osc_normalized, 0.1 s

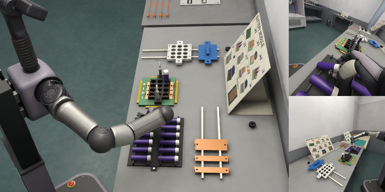R 375 -273 50, -38 32 -87, 64 77 0, 11, tips 13 23 104, 13 55 106, 6 37 59, -8 34 53. Base. Camera -195 -1310 1263, 36 65 -67, 82 -56 -9

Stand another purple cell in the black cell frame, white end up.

[-0.021, 0.015, 0.020, 0.000, 0.000, 0.000, 0.83, 0.000, 0.000, 0.000, 0.000, 0.000, 0.000, 0.000, 0.000, 0.000, 0.000, 0.000, 0.000, 0.000, 0.000, 0.000]
